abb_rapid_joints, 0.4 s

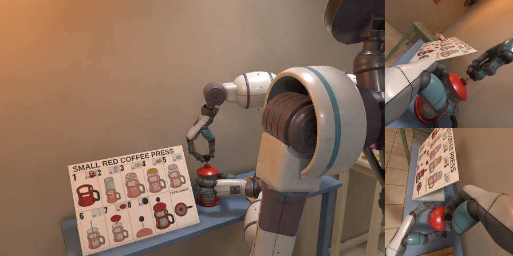R joints 108 6 -93 85 85 -70 10, 638 241 206, -12 -32 -94, 32 88 -35, 18, tips 21 38 152, 34 78 154, 8 76 153. L joints 20 8 -28 111 -76 -90 160, 624 236 107, 93 34 -13, 35 -94 1, 81, tips 22 -9 153, 30 -107 155, 6 -112 155. Torso joints 495. Base. Camera -525 583 699, 93 -23 -29, -25 -97 -3
T_ROB_R: MoveAbsJ [108.5,5.7,-92.6,85.1,84.9,-70.4,10.5], vmax, fine, tool0;
T_ROB_R: g_MoveTo 18.1;
T_ROB_R: Set_thumb [21.3,38.4,152.3];
T_ROB_R: Set_index [33.7,77.9,154.1];
T_ROB_R: Set_middle [8.1,75.9,153.2];
T_ROB_L: MoveAbsJ [20.2,8.5,-27.9,111.1,-76.1,-89.6,159.6], vmax, fine, tool0;
T_ROB_L: g_MoveTo 80.8;
T_ROB_L: Set_thumb [21.6,-8.6,153.2];
T_ROB_L: Set_index [29.7,-107.4,154.6];
T_ROB_L: Set_middle [6.2,-112.1,154.6];
Set_torso [495.0];
Set_base [0.0,0.0,0.0];

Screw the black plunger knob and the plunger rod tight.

T_ROB_R: MoveAbsJ [109.0,6.3,-93.8,89.6,73.1,-77.0,60.9], vmax, fine, tool0;
T_ROB_R: g_MoveTo 3.3;
T_ROB_R: Set_thumb [24.2,61.3,144.7];
T_ROB_R: Set_index [31.7,66.5,150.5];
T_ROB_R: Set_middle [8.2,66.7,149.8];
T_ROB_L: MoveAbsJ [20.2,8.4,-27.9,111.1,-76.2,-89.7,159.6], vmax, fine, tool0;
T_ROB_L: g_MoveTo 66.2;
T_ROB_L: Set_thumb [23.2,-27.5,152.2];
T_ROB_L: Set_index [29.7,-93.4,154.4];
T_ROB_L: Set_middle [6.6,-107.0,154.3];
